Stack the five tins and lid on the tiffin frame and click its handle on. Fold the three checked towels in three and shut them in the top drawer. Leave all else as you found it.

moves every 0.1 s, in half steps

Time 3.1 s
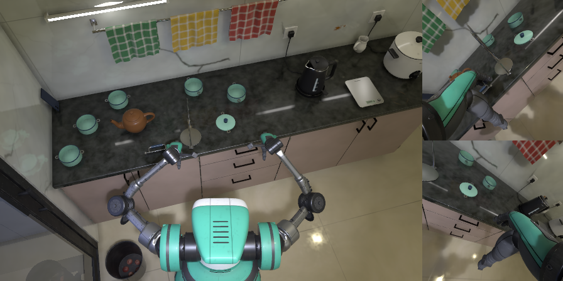C558 R566869463500600500500500600096t515488623i521606624m504606625r487607622l472604602e616869391 L460873453500600499502499400096t515512623i521394624m504394625r487393622l472396602e398863386

hold
R501500497 L495498498
R503500494500498500500 L484496495
R504498487500496500500 L469494489500498500500
R506498481500494500500 L456492485500496500500
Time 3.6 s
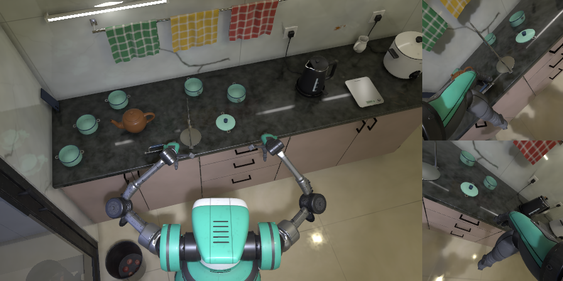C558 R567869462500600500498500600096t515488623i521606624m504606625r487607622l472604602e617869390 L455872452500600499503499400096t515512623i521394624m504394625r488393622l472396602e396863383

R509498475500492500500 L441490481500494500500
R514498470500490500500 L427488477500494500500
R515498468500488500500 L418486473500494500500
R514496466500488500500 L413486471500494500500
R514498466500490500500 L411486472500494500500
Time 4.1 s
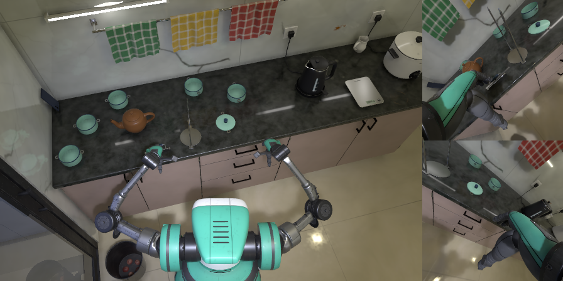C558 R570868454500600500488500599096t515488623i521606624m504606625r487607622l472604602e623870383 L435869445500600500508500400096t515512623i521394624m504394625r488393622l472396602e387862368

R516498465500488500500 L411486472500492500500
R516500465498488501500 L411484472500492500500
R516498465498488501500 L411486472498494501500
R516498465500488500500 L412486474500494500500
R516498465500488500500 L411486472500492500500
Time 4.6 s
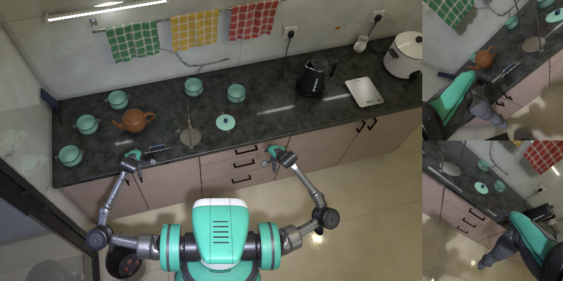C558 R575868444500600501477500597096t515488623i521606624m504606625r487607622l472604602e629869373 L411865438501600500514500401096t515512623i521394624m504394625r487393622l472396602e381858349

R516498465498490501500 L411484472501492502500
R516498465498490501500 L411484472501494502500
R516498465500488500500 L411486472500494500500
R516498465500488500500 L411486472500492500500e500494462
R516498465498488501500 L411486472498492501500
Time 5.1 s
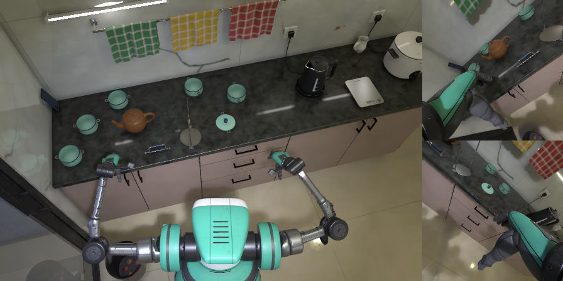C558 R579868435500600500467500594096t515488623i521606624m504606625r487607622l472604602e634865360 L387861430500600500521500402096t515512623i521394624m504394625r488393622l472396602e381855335

R516498465498488501500 L412486474500494500500
R515498468500490500500 L419488474500494500500
R512498471500492500500 L426488475501494502500
R510498477501492502500 L438490480501494502500
R509500482 L451492485
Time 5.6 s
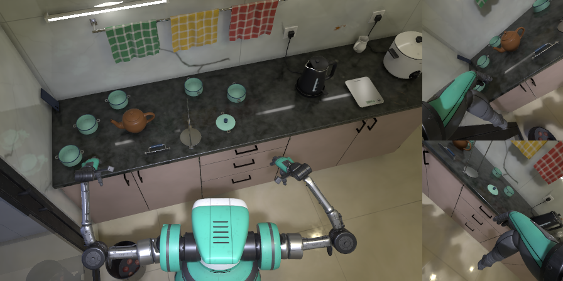C558 R582867427500600501458500591096t515488623i521606624m504606625r487607622l472604602e637854344 L367858424501600500526500403096t515512623i521394624m504394625r487393622l472396602e381854329

R507500487498496501500 L465494489498498501500
R504498491 L477496494498498501500
R504500495500498500500 L487498498
R501500497
hold
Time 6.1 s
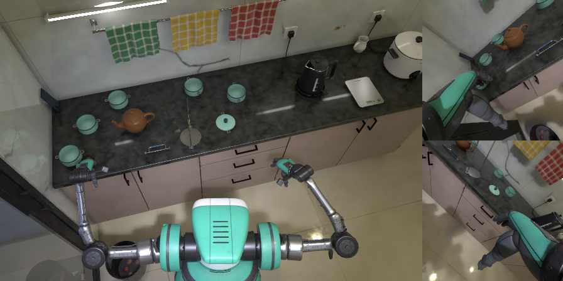C558 R583867426500600500456500590096t515488623i521606624m504606625r487607622l472604602e637851339 L363857423500600500527500404096t515512623i521394624m504394625r487393622l472396602e381854329

hold
hold
Lt500501499i500498499
Lt500508497i500491496m500495498r500498499
Lt499515492i500484491m500490494r500492495l499495497
Lt500520487i500479485m500482487r500485490l499489492
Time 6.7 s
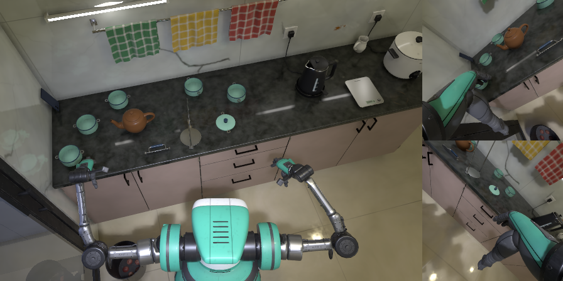C558 R583867426500600500457500590096t515488623i521606624m504606625r487607622l472604602e637851339 L363857423500600500527500404096t515523618i521384620m504386621r487388618l471393600e381854329

Lt501516487i500484488m500482486r500483488l498483485
Lt500509491i500490490l499487488
Lm500493495r500492494
Li500498497r500494495l499496495
Lt500501499m500499499l499497496
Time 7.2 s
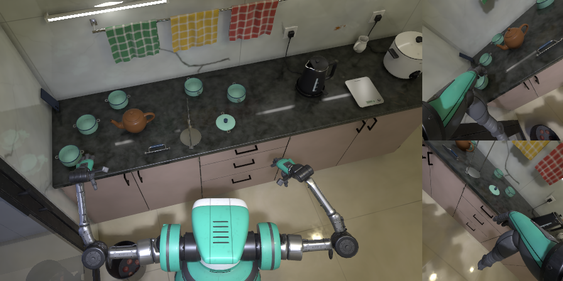C558 R583867426500600500457500590096t515488623i521606624m504606625r487607622l472604602e637851339 L363857423500600500527500404096t515536607i521371607m504370608r487370605l470377586e381854329

Lr500498498 B501500500
B505501499
B509501498
B514501497
B518502497
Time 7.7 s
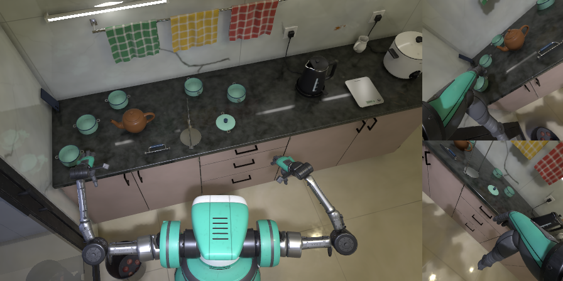C558 R583867429500600500457500590096t515488623i521606624m504606625r487607622l472604602e637851342 L363857428500600500526500403096t515536606i521370607m504370608r487369604l470377586e381854334

B523503496
B527503495
B531503494
B534504493
B537504493
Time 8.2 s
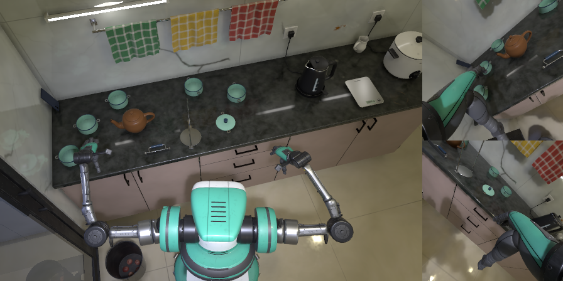C558 R583867444500600500459500591096t515488623i521606624m504606625r487607622l472604602e635851354 L363857447500600500524500403096t515536606i521370607m504370608r487369604l470377586e379854351

B539504492
B541505492
B543505492
B545505491
B546505491
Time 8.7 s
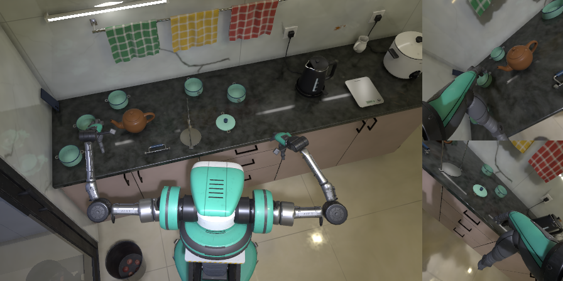C558 R584867464500600500462500593096t515488623i521606624m504606625r487607622l472604602e634851373 L365857475500600500521500402096t515536606i521370607m504370608r487369604l470377586e378854377

B546505491
B545505491
B544505491
B543505492
B542504492
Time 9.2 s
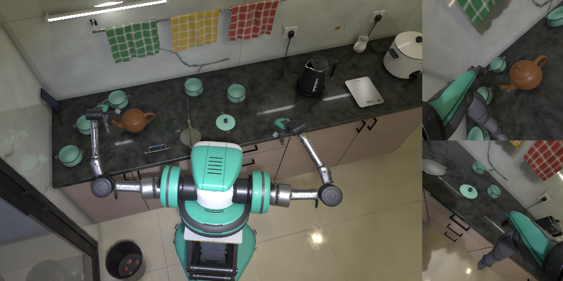C558 R586867486500600500465500594096t515488623i521606624m504606625r487607622l472604602e632851393 L367857503500600500518500402096t515536606i521370607m504370608r487369604l470377586e377854406

B540504492
B537504493
B533504494
B530503494
B526503495
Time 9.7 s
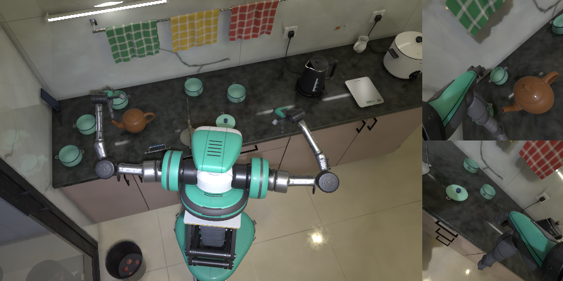C558 R588867502500600500467500595096t515488623i521606624m504606625r487607622l472604602e632851408 L369858525500600500515500401096t515536606i521370607m504370608r487369604l470377586e377854428

B522503496
B518502497
B514501497
B509501498
hold
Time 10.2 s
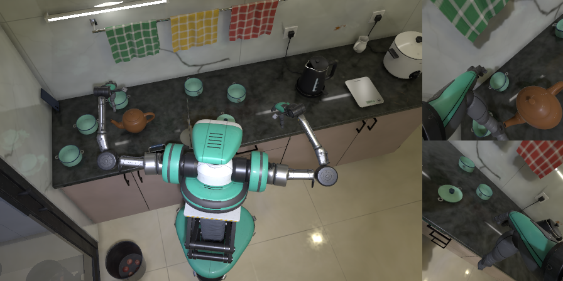C558 R589867509500600500468500595096t515488623i521606624m504606625r487607622l472604602e632851416 L371858534500600499515499401096t515536606i521370607m504370608r487369604l470377586e377854439

hold
hold
hold
hold
L491502500
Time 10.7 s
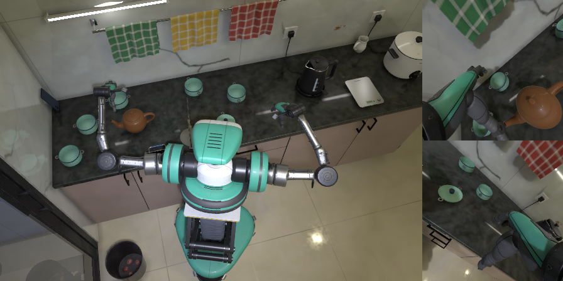C558 R589867509500600500468500595096t515488623i521606624m504606625r487607622l472604602e632851416 L371858534500600500514500401096t515536606i521370607m504370608r487369604l470377586e377854439

L478504498500498500500
L464506496
L453508495500496500500
L436512495500496500500
L423514495500494500500
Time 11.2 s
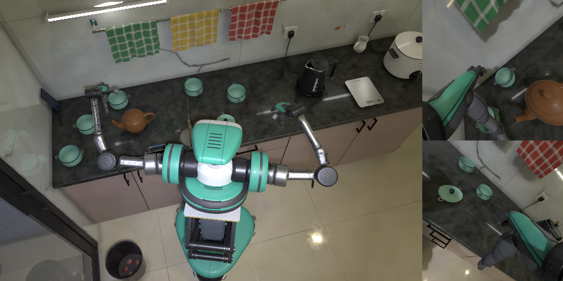C558 R589867509500600500468500595096t515488623i521606624m504606625r487607622l472604602e632851416 L358860533500600500517500402096t515536606i521370607m504370608r487369604l470377586e377853438

L416516494500494500500
L416516494501494502500
L416516494501494502500
L413516493501494502500
L416520494500494500500
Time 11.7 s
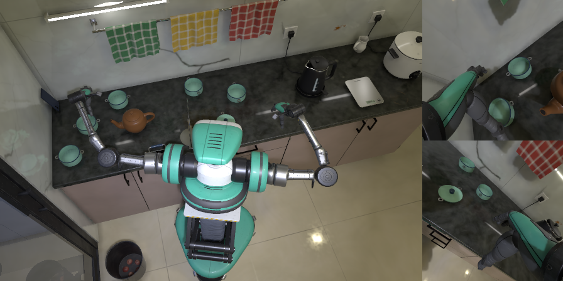C558 R589867509500600500468500595096t515488623i521606624m504606625r487607622l472604602e632851416 L335864531501600500523500403096t515536606i521370607m504370608r487369604l470377586e377854443

L419528495500494500500
L427544495499494503500
L439558496
L456570498501496502500
L472578499
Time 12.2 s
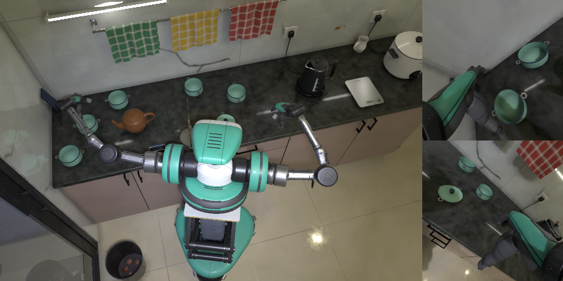C558 R589867509500600500468500595096t515488623i521606624m504606625r487607622l472604602e632851416 L319879530501600500527500404096t515536606i521370607m504370608r487369604l470377586e378856449

L486584498
L496584500
L500578500
L500568500
L500554500
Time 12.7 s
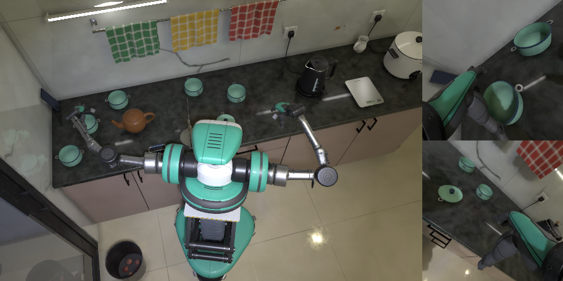C558 R589867509500600500468500595096t515488623i521606624m504606625r487607622l472604602e632851416 L318900529500600500527500404096t515536606i521370607m504370608r487369604l470377586e377855443

L500542500
L500530500
L502518499
L502508499
hold
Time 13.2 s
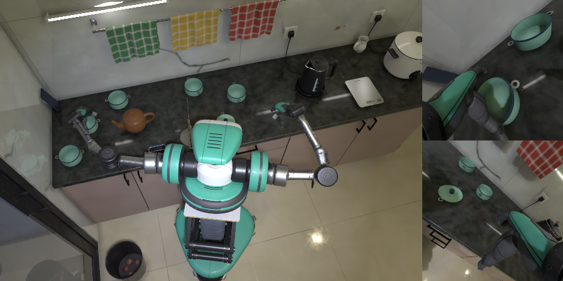C558 R589867509500600500468500595096t515488623i521606624m504606625r487607622l472604602e632851416 L318906529500600500527500404096t515536606i521370607m504370608r487369604l470377586e377856443

hold
Lt500497503i500503503m500503503r500503503l501503504
Lt500495505i500505505m500505505r500505505l502505506
Lr500505504l502505506
Lt500496503i500505504m500505504r500506505l501505505
Lt500497502i500506504m500506504r500506504l500505505
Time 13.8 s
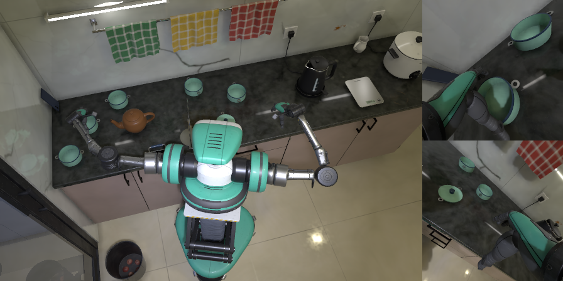C558 R589867509500600500468500595096t515488623i521606624m504606625r487607622l472604602e632851416 L318906529500600500527500404096t515531612i521377613m504376614r487376611l472385594e377856443

Lt500497502i500506504m500505504r500505504l500505504
Lt500497502i500505504m500505504r500505504l500505504
Lt500497502i500504503m500505504r500505503l500505503
Lt500497502i500504503m500505504r500505504l500505503
Lt500497501i500505503m500506503r500505503l500505504
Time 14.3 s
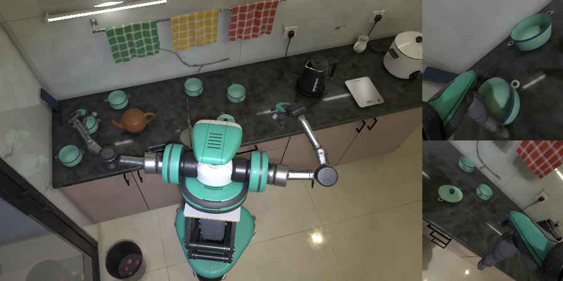C558 R589867509500600500468500595096t515488623i521606624m504606625r487607622l472604602e632851416 L318906529500600500527500404096t515526615i521384618m504385621r488384617l472393600e377856443

Lt500497502i500505503m500506503r500505503l500504504
Lt500496503i500505503m500506503r500506503
Lt500496503i500504503m500505503r500505503l500504502
Lt500495503i500504503m500505503r500504503l500504502
Lt500496502i500506503m500500499r500505502l500505502
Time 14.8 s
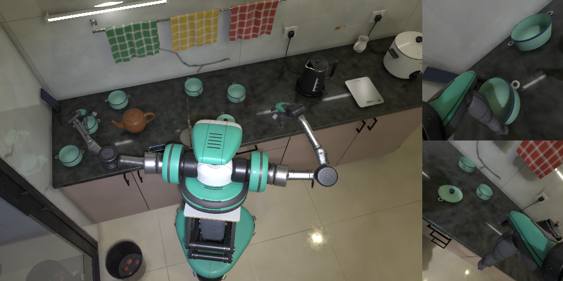C558 R589867509500600500468500595096t515488623i521606624m504606625r487607622l472604602e632851416 L318906529500600500527500404096t515520619i521390622m504392625r488392621l472402606e377856443

L500500500t500498501i500504502m500501500r500506501l500497499
Lt500491502i500507502m500503500
Lt500483504i500511503m500506501
Lt500478505i500514504m500507501r500503501
Li499515504
Lt499480504
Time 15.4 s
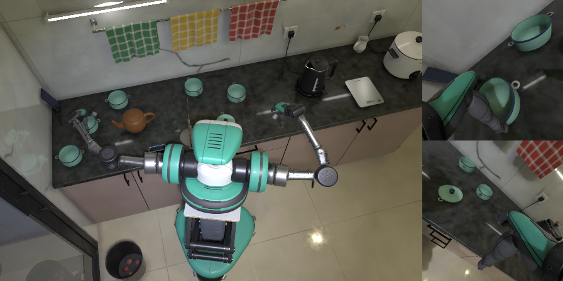C558 R589867509500600500468500595096t515488623i521606624m504606625r487607622l472604602e632851416 L318905529500600501527500404096t516517620i521390623m504393624r487396622l473400605e377856443

Li499514504
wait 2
L500498500
L500492500t498481504
L500482500
L500474500
L500470500498500501500
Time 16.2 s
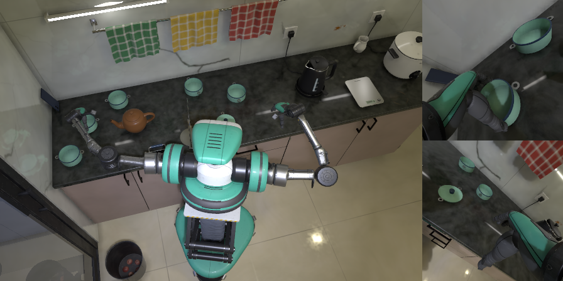C558 R589867509500600500468500595096t515488623i521606624m504606625r487607622l472604602e632851416 L318901529500600500527500404096t514509622i521402627m504394625r487398622l473400605e377855443

L500470500t499482504m501510502r500502500
L498474501t501488502i500503500l500501501
L500478500t501491501
L502486499t501516498i501490497m500501499r500501499l500503501
Lt500514499i501489497m500503499r500503499
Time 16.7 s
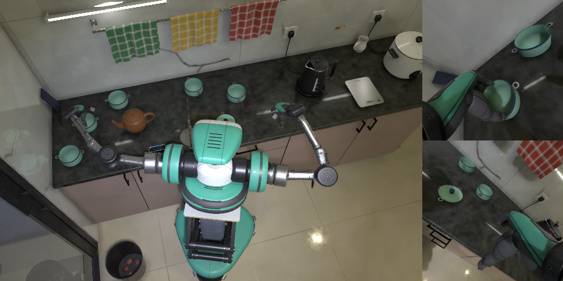C558 R589867509500600500468500595096t515488623i521606624m504606625r487607622l472604602e632851416 L318896530500600499527499404082t515503625i521408628m504403626r487400622l473403606e377855444

Lt500505499i501490497m500503499r500504500l499498499
L500500500m500505500r500505500
Lm500505500r500505500l500495498
Lt500496500i500496498m500505500r500505500
Lt500496500i500491498m500505500r500505500
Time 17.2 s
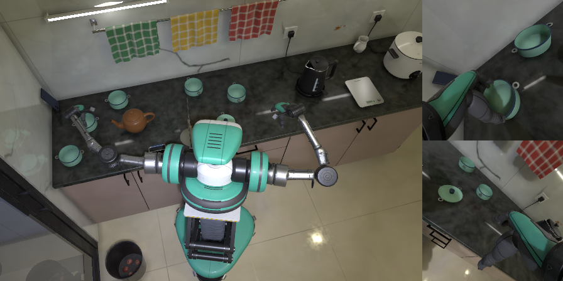C558 R589867509500600500468500595096t515488623i521606624m504606625r487607622l472604602e632851416 L318896530500600499527499404078t515500625i521405627m504411625r487407622l472398603e377855444

Lt500496500m500505500r500505500l500503501
Lt500497500m500505500r500505500l500503502
Lt500497500m500505500r500505500l500499500
Lt500497500m500505500r500505500
Lt500497500m500505500r500505500l500501500
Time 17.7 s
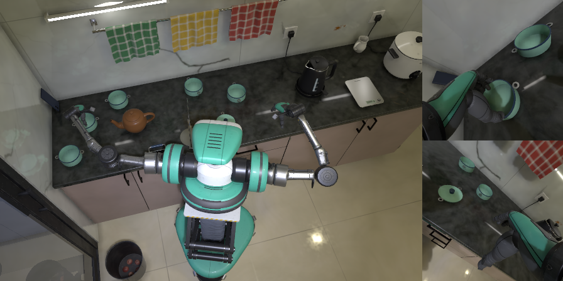C558 R589867509500600500468500595096t515488623i521606624m504606625r487607622l472604602e632851416 L318896530500600499527499404072t515495625i521398625m504419625r488415622l472399604e377855444

Lt500497500m500505500r500505500l500504502
Lt500497500m500505500r500505500l500505502
Lt500497500m500505500r500505500l500505502
Lt500497500m500505500r500505500l500505502
Lt500497500m500505500r500505500l499506501
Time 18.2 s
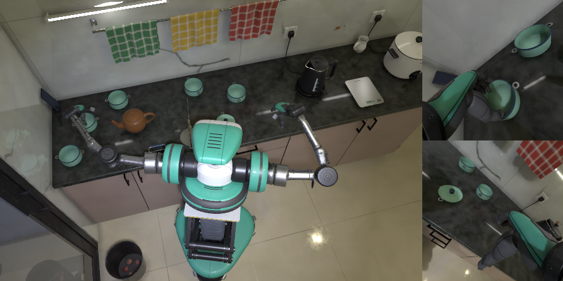C558 R589867509500600500468500595096t515488623i521606624m504606625r487607622l472604602e632851416 L318896530500600499527499404064t515491625i521398625m504427625r488423622l473410609e377855444

Lt500497500m500505500r500505500l499504500
Lt500497500m500505500r500505500l500502500
Lt500497500m500505500r500505500l500499499
Lt500496500m500505500r500505500l499497498
Lt500496500m500505500r500505500l499497498
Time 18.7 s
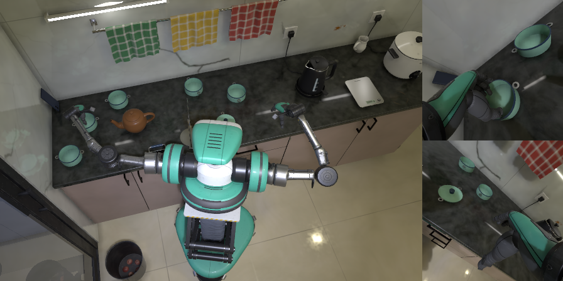C558 R589867509500600500468500595096t515488623i521606624m504606625r487607622l472604602e632851416 L318896530500600499527499404055t515486625i521398625m504435625r488431622l473418611e377855444

Lt500496500m500505500r500505500l499492498
Lt500496500m500505500r500505500
Lt500496500m500505500r500505500
Lt500496500m500505500r500505500
Lt500495500m500505500r500505500
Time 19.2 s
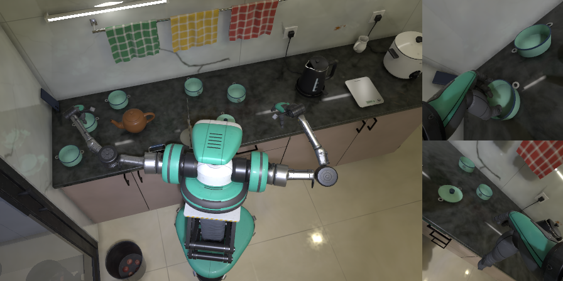C558 R589867509500600500468500595096t515488623i521606624m504606625r487607622l472604602e632851416 L318896530500600499527499404045t515480625i521398625m504443625r488439622l472410609e377855444

Lt500496500m500505500r500505500
Lt500496500m500505500r499502500
Lt499500500m499501500r500502500
Lt499511501i501498499m499488503r501507495l501504501
Lt500522501i502497499m500471504r503519478l504525500
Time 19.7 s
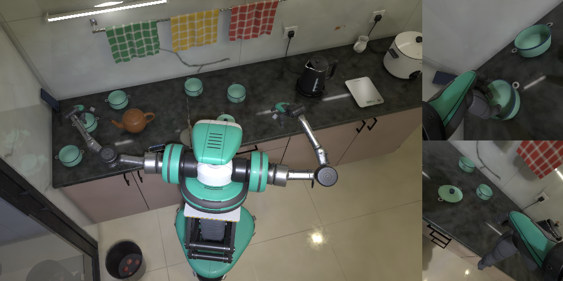C558 R589867509500600500468500595096t515488623i521606624m504606625r487607622l472604602e632851416 L318896530500600499527499404049t514483626i521399626m504439628r488448618l473414610e377855444

Lt501526500i503496499m502461502r502519459l507548483
Lt501524498m503465498r502508458l506544457
Lt500515497i501497499r500497473l502521456
Lm501487497r500498489l501502473
Lm500493498r500500497
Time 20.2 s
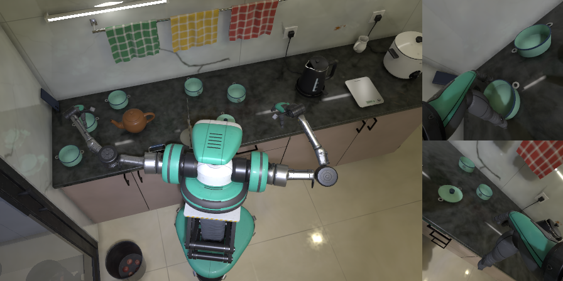C558 R589867509500600500468500595096t515488623i521606624m504606625r487607622l472604602e632851416 L318896530500600499527499404096t515511623i524394624m506396626r490461569l479462564e377855444

Lt500498501i500502501m500498499r500499496l500499495
L500498496t500492501i500507501m500506499
L500498491t500488501i500511501m500511500
L501498484500498500500t500488501i500512500m500512500
L502498478i500511500m500512500
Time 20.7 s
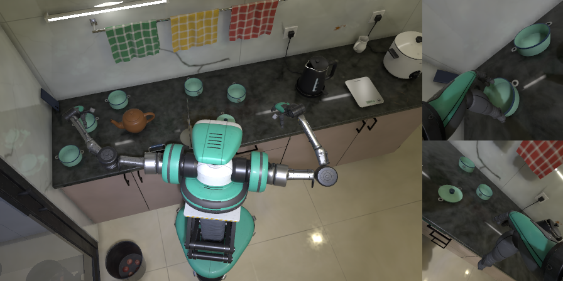C558 R589867509500600500468500595096t515488623i521606624m504606625r487607622l472604602e632851416 L318896527500600499528499404075t515498627i524408625m506407625r490459566l478461560e377854442

L503496471502498499500i500511500m500512500
L503498467502498499500t500497498i500512500m500512500
L502506465500496500500t500493499i500511500m500512500
L502518470t500491500i500505500m500505500
L501530481t500489500i500505500m500505500
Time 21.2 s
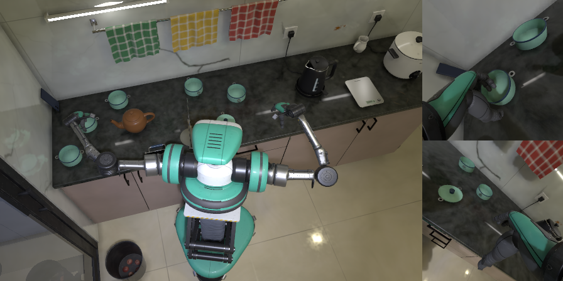C558 R589867509500600500468500595096t515488623i521606624m504606625r487607622l472604602e632851416 L319898519500600500530500405051t515489625i524423626m506423625r490459566l478461560e378851432

L503536492502500499500t500499500i500502500m500502500
L501536497t500494499i500506499m500506499r500500499l501500499
L500532500t500498500i500501500m500501500r500501500l501500500
L501526502t500495500
L500522500t500495500i500501500m500501500
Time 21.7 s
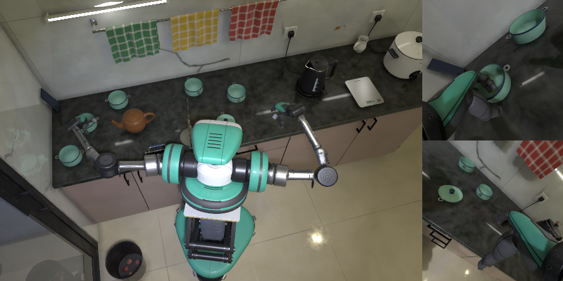C558 R589867509500600500468500595096t515488623i521606624m504606625r487607622l472604602e632851416 L319907519500600500530500405041t515482624i524426626m506426625r490460566l479461559e378852431

L500516500t500498500i500499500m500499500
L500508500r500499500
L500504500
hold
hold
Lt500498500i500502500m500502500
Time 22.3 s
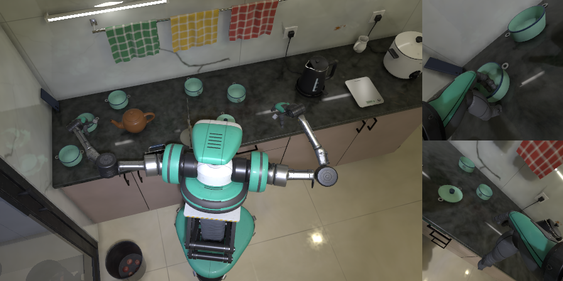C558 R589867509500600500468500595096t515488623i521606624m504606625r487607622l472604602e632851416 L319909519500600500530500405040t515481624i524426625m506425625r490460566l479461560e378852431

Lt500495500i500505500m500505500
Li500505500m500505500
Lt500496500i500505500m500505500
Lt500496500i500505500m500505500
Lt500496500i500505500m500505500
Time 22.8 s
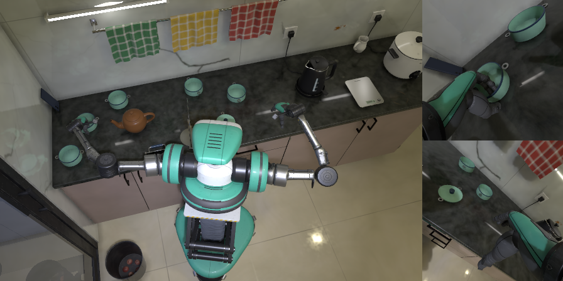C558 R589867509500600500468500595096t515488623i521606624m504606625r487607622l472604602e632851416 L319909519500600500530500405025t515474624i524434625m506433625r490460566l479461560e378852431

Lt500496500i500505500m500505500
Lt500496500i500505500m500505500
Lt499496500i500505500m500505500
Lt499496500i500506500m500505500
Lt500495500i500506500m500505500
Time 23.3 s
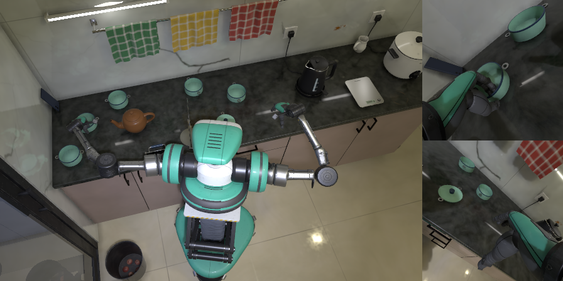C558 R589867509500600500468500595096t515488623i521606624m504606625r487607622l472604602e632851416 L319909519500600500530500405011t515468624i524442626m506441625r490460566l479461560e378852431

Lt500495500i500506500m500505500
Lt500495500i500506500m500505500
Lt500495500i500505500m500505500
Lt500495500m500504500
Lt501490496i498507497m500504497r500500499l500500499
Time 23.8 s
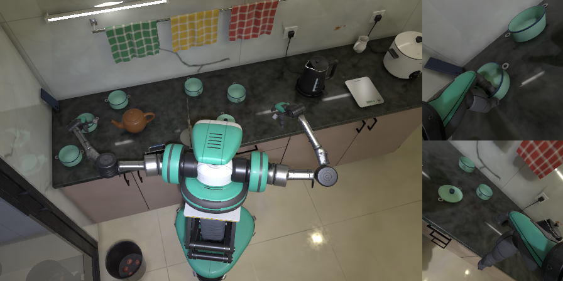C558 R589867509500600500468500595096t515488623i521606624m504606625r487607622l472604602e632851416 L319909519500600500530500405001t515463625i524448626m506447626r490460566l479461560e378852431

Lt503477490i496512494m499510494r500500497l500500497
Lt504467482i495517491m498515490
Lt505467483r500500497l500500497
Li496518491m498515491r500500497
Ll501499498
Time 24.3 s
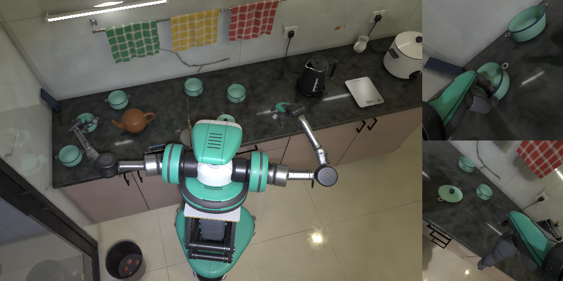C558 R589867509500600500468500595096t515488623i521606624m504606625r487607622l472604602e632851416 L319909519500600500530500405000t515461624i523449625m507448625r491460561l479460555e378852431

L500496500i496518492r499500497l501499498
L500490500
L499480498r500499497l500500498
L499470498
L499460498r500499498l500500498
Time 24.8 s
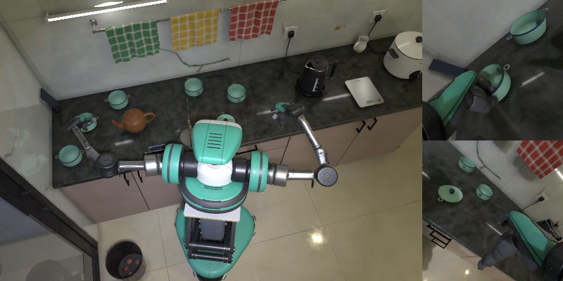C558 R589867509500600500468500595096t515488623i521606624m504606625r487607622l472604602e632851416 L319904519500600500530500405000t514460624i523448626m506448625r490459558l479460553e378852431

L502452499
L502446499
L500446500r499499499l500499499
L500452500
L501460502
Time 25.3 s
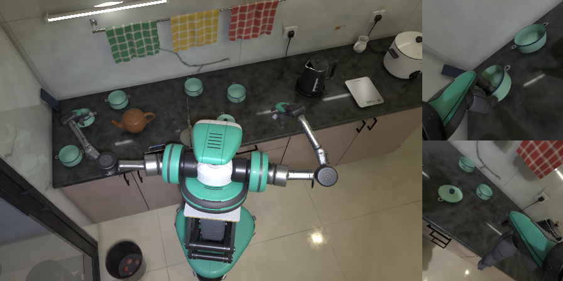C558 R589867509500600500468500595096t515488623i521606624m504606625r487607622l472604602e632851416 L319891518500600500530500405000t514460623i524448626m506448625r490458556l478459551e378850431

L500470500
L500478500498500501500
L500486500
hold
hold
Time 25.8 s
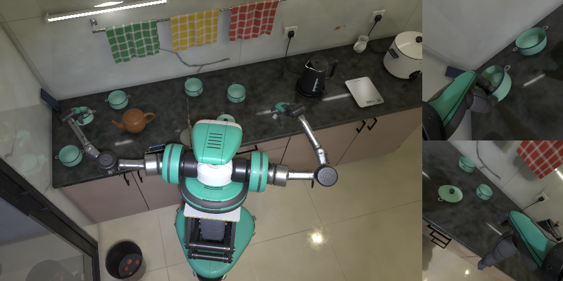C558 R589867509500600500468500595096t515488623i521606624m504606625r487607622l472604602e632851416 L319887519500600499530499405000t514460623i524448626m506448625r490458556l478459551e378849432

L501488497502500499500
L504474495502502499500
L506458495502506499500
L508446494502508499500
L510430493502510499500
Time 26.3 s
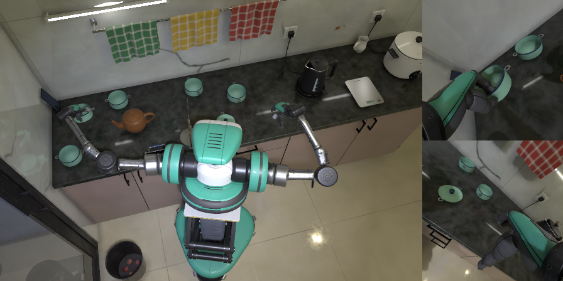C558 R589867509500600500468500595096t515488623i521606624m504606625r487607622l472604602e632851416 L320878518501600501526500403000t514460623i524448626m506448625r490458556l478459551e378849433

L511416492502512499500
L516408492502514499500
L520408492502516499500
L531412491502520499500
L544418489504522498500
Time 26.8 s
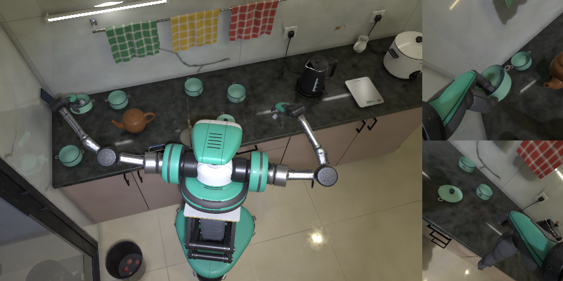C558 R589867509500600500468500595096t515488623i521606624m504606625r487607622l472604602e632851416 L326854516502600502511502401000t514460623i524448626m506448625r490458556l478459551e378847441

L557428488504526498500
L570438488504530498500
L583452491504532498500
L588464492504532495500
L594476494504532495500t506470484i495519490m498516490r500499499e496516484
